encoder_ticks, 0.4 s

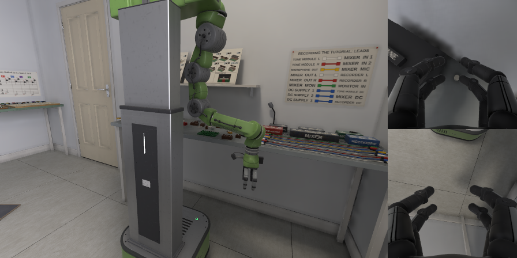R joints 101 -25 18 89 150 99 36, 36 -435 660, 0 0 -100, 98 22 0, 60, tips 18 -38 147, 18 38 147, -18 38 147, -18 -38 147. L joints 11 1 48 44 142 54 -73, 690 396 874, 64 43 -64, 55 -83 0, 26, tips 18 21 146, 18 -21 147, -18 -20 147, -18 21 146. Torso joints 727. Base. Camera -769 -521 1107, 88 41 -24, 43 -90 2
3196,1762,2256,3059,3755,3169,2463,60,18,-38,147,18,38,147,-18,38,147,-18,-38,147,2178,2054,2592,2544,3662,2662,1218,26,18,21,146,18,-21,147,-18,-20,147,-18,21,146,727,0,0,2048

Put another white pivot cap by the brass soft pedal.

3197,1762,2256,3058,3755,3169,2461,60,18,-39,147,18,38,147,-18,38,147,-18,-38,147,2182,2181,2520,2436,3742,2638,1154,25,18,20,146,18,-21,147,-18,-20,147,-18,20,146,727,0,0,2048
